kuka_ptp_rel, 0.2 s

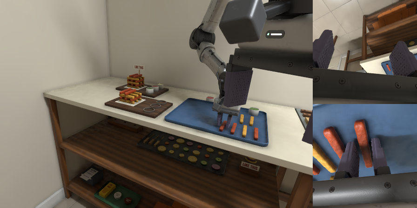R joints 2 32 -78 102 9 -71 44, 131 -121 26, 0 0 -100, 54 -84 0, 24. L joints 29 36 -44 104 46 -100 44, 461 229 265, 0 0 -100, 0 -100 0, 94. Torso joints 671. Base. Camera 680 353 346, -42 -84 -35, -90 44 4

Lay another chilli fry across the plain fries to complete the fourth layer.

R: PTP_REL {A1 -0.13, A2 -0.37, A3 0.00, A4 -1.20, A5 -0.14, A6 0.87, A7 -0.11}
R: GRIP(20.9)
L: PTP_REL {A1 -0.02, A2 0.06, A3 0.02, A4 0.03, A5 0.02, A6 -0.01, A7 -0.01}
